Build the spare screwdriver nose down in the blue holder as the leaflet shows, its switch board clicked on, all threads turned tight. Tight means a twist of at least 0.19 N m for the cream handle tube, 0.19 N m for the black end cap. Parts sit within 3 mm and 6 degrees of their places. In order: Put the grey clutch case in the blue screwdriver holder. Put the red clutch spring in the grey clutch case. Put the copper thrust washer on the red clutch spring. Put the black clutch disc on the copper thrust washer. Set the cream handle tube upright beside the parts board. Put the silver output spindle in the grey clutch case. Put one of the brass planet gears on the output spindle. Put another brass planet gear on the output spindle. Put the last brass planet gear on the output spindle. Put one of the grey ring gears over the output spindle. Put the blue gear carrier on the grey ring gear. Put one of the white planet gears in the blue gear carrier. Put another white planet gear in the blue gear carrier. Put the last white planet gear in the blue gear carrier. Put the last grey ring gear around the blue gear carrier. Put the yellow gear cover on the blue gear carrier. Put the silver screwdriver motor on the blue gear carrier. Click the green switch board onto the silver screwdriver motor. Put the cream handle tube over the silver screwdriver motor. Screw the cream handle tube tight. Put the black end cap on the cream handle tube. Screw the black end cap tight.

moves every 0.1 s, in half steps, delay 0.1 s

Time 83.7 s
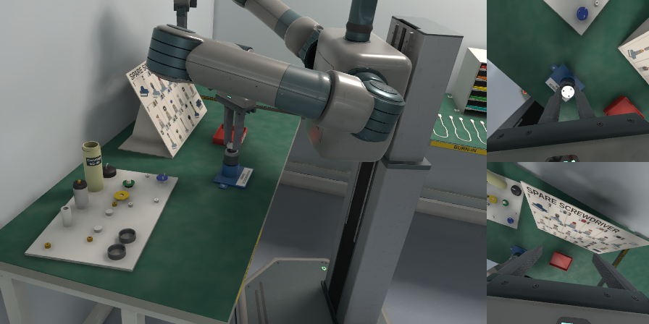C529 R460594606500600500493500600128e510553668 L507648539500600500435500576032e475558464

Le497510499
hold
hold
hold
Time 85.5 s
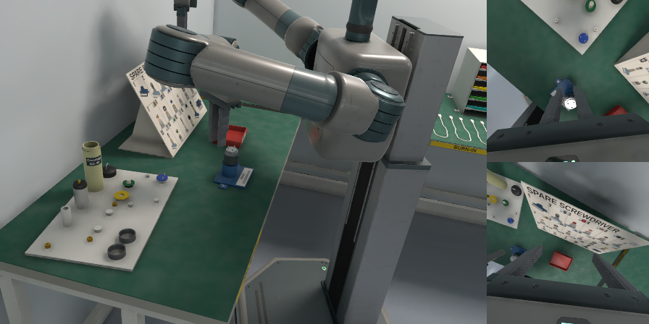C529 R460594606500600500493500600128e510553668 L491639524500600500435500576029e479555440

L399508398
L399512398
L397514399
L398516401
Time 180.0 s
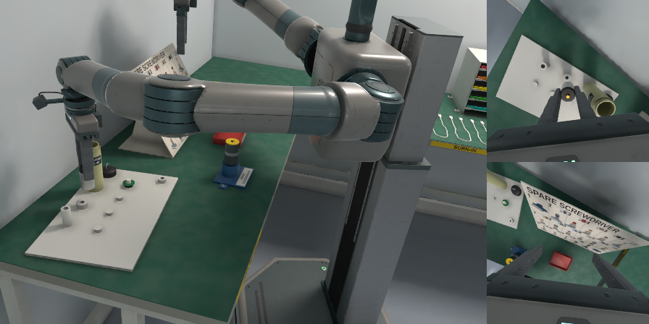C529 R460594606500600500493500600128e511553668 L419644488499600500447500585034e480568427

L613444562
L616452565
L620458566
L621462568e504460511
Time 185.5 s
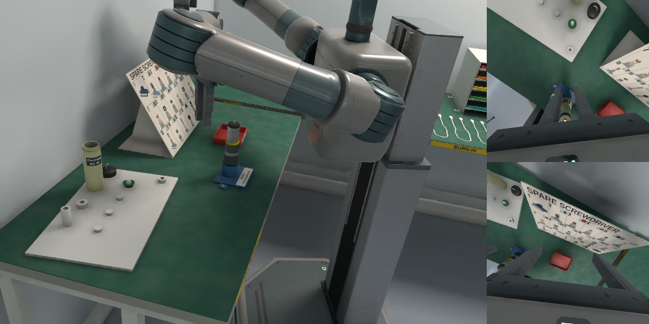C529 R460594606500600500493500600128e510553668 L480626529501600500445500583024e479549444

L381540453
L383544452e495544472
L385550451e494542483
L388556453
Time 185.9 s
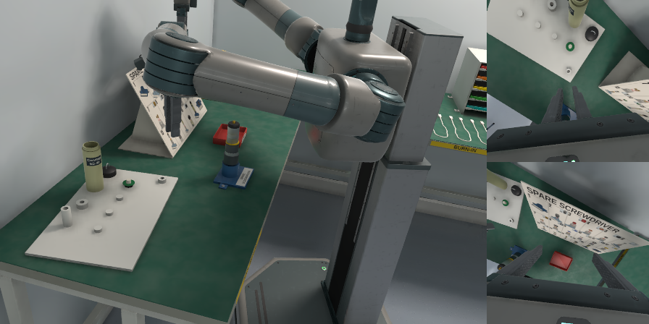C529 R460594606500600500493500600128e510553668 L459634521501600501445500584024e479557438

L391564456499500503500
L398574460
L411586466
L427596471
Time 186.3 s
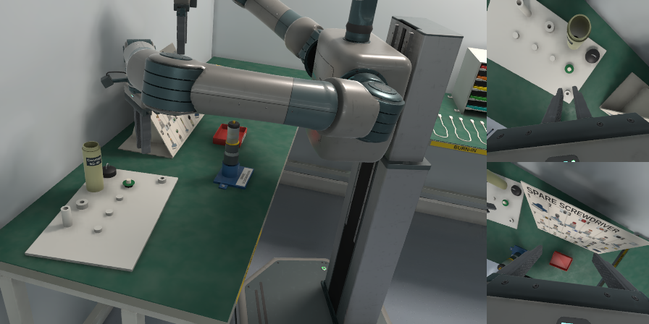C529 R460594606500600500493500600128e510553668 L442646514501600500445500584024e477566437

L451594480
L473580488
L491554497
L497528499
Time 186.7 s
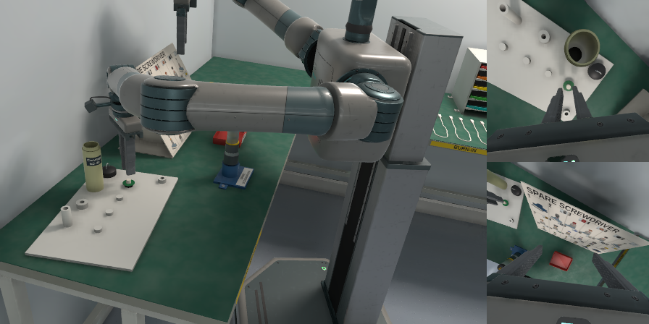C529 R460594606500600500493500600128e510553668 L435660511501600500445500584024e476576438

L502510499
hold
hold
hold
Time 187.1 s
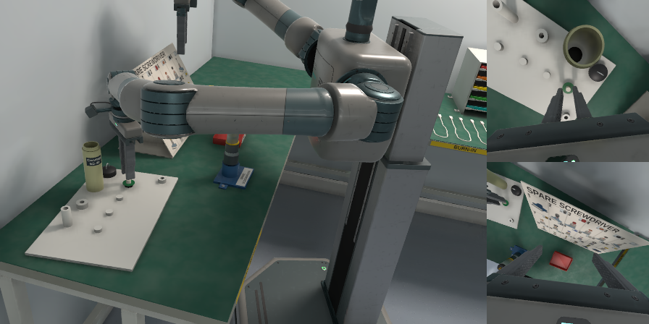C529 R460594606500600500493500600128e510553668 L435662511500600500445500584024e476577438

L502510499
L502524499
L502532499
L500530500500502500500
L502518499
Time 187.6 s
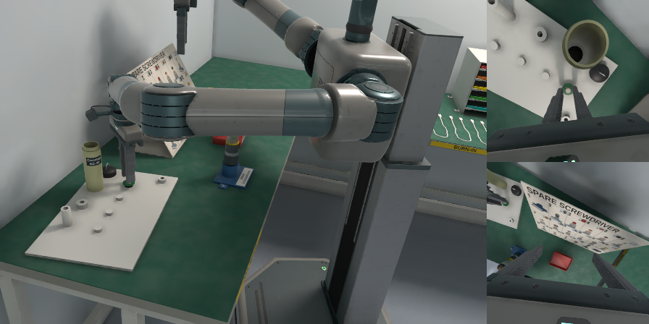C529 R460594606500600500493500600128e510553668 L435666511500600500445500584024e476579439

L502508499
hold
hold
L502498499500500500484
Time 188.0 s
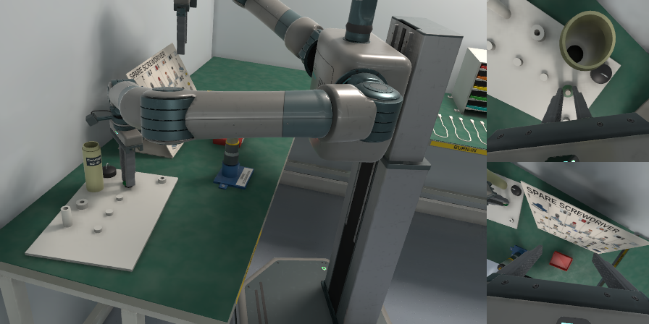C529 R460594606500600500493500600128e510553668 L435668512500600500446500584024e476580439

hold
hold
hold
L501494497500500500495
L504476499
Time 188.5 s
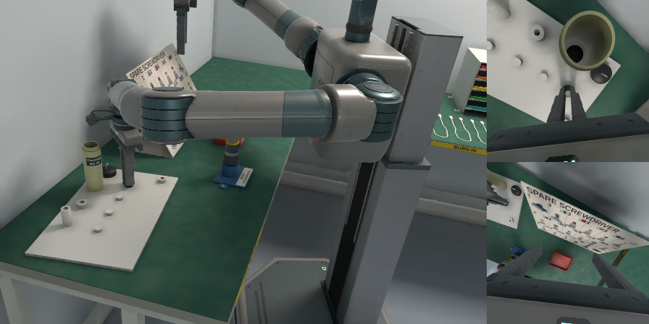C529 R460594606500600500493500600128e510553668 L435668512500600500446500584012e476580439

L504452499
L516418503e503446497
L528394508
L549382515500498500500
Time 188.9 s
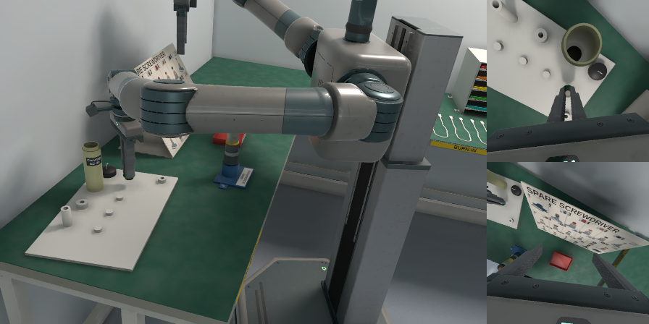C529 R460594606500600500493500600128e510553668 L436656512500600500446500584012e476572438

L569382524
L588394530
L600404535
L609418538
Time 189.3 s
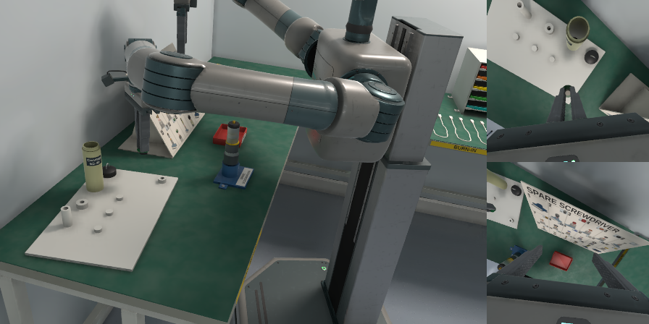C529 R460594606500600500493500600128e510553668 L449638517499600500445500584012e478560437

L616426540
L622436544e507446523
L624442545
L627448547
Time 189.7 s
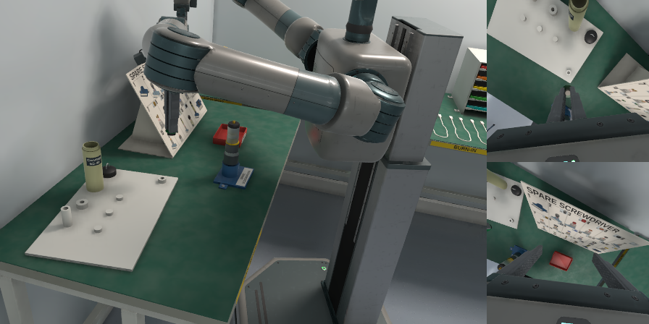C529 R460594606500600500493500600128e510553668 L469626524499600500445500584012e480550441

L629452546
L629456546502498499500
L631460546e509452558
L624470545e508456563
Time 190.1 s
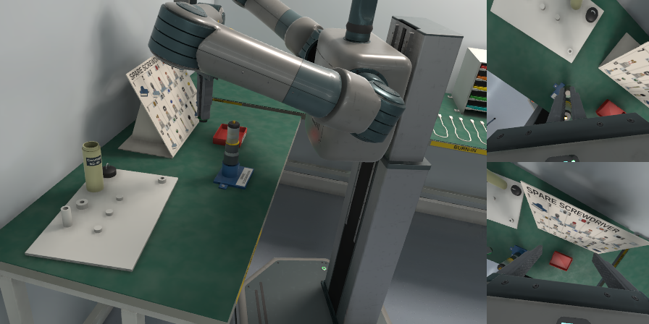C529 R460594606500600500493500600128e510553668 L490619532499600500445499583012e481542448

L614484540e509460565
L586506531e502482552
L554520516e497502537
L525522506
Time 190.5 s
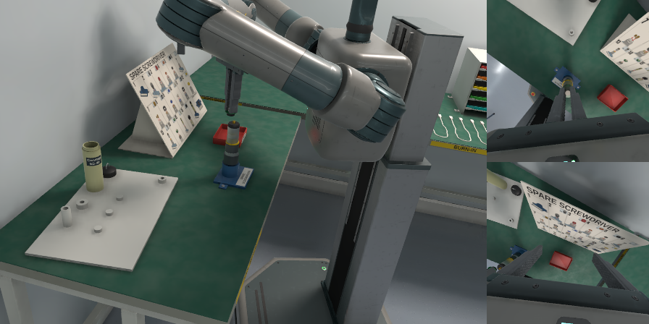C529 R460594606500600500493500600128e510553668 L506618538499600500445500583012e482537458

hold
hold
hold
hold
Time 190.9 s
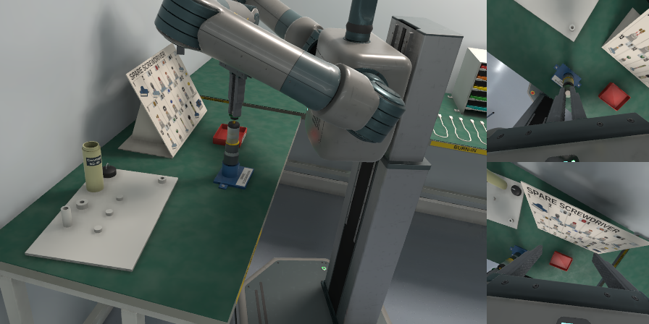C529 R460594606500600500493500600128e510553668 L507620538500600500445500583012e482538459

L503500501
L503504501
L503510501
L502512499
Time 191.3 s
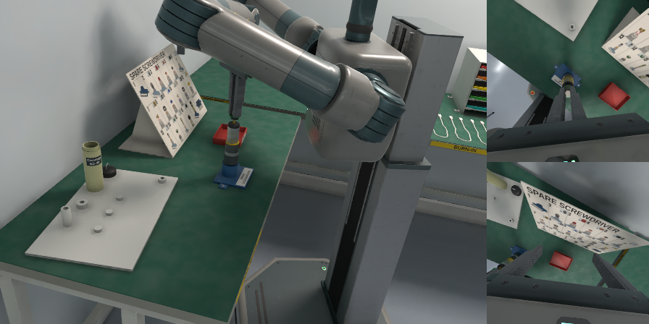C529 R460594606500600500493500600128e510553668 L507621539500600500445500583012e481538459

L502512499500500500500
L501512497
L501512497
L501512497
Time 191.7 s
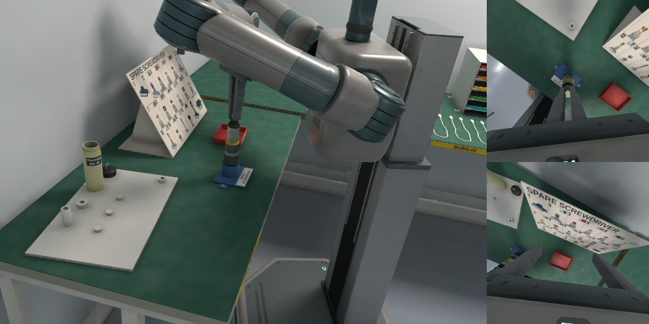C529 R460594606500600500493500600128e510553668 L507623539500600500445500583012e481540460

L504512499
L504512499
L504518499
L501522497
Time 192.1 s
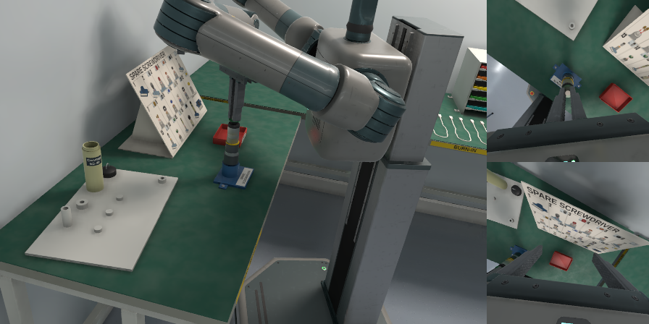C529 R460593606500600500493500600128e510553668 L507624539499600500445500583012e480540460

L501524497
hold
hold
L502500499
hold
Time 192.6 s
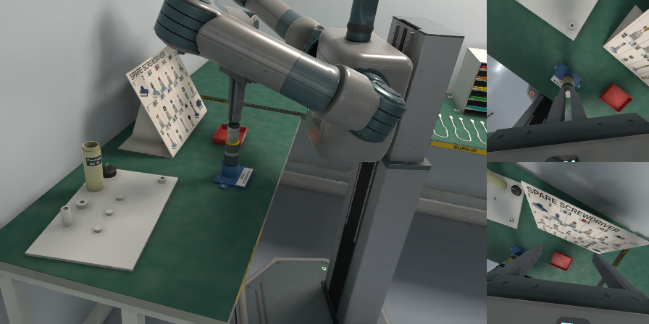C529 R460594606500600500493500600128e510553668 L507624539500600500445500583013e480541460

hold
hold
hold
hold
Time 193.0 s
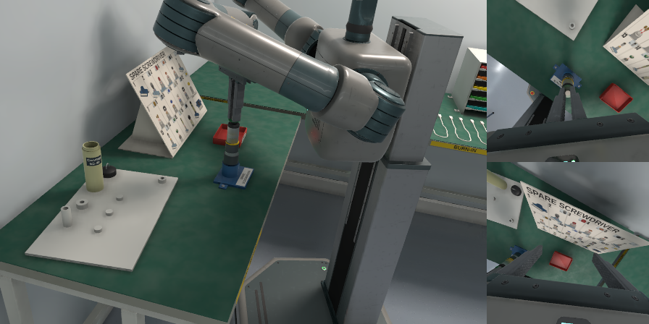C529 R460594606500600500493500600128e510553668 L507624539500600500445500583013e480541460

hold
L504498499500500500513
hold
hold
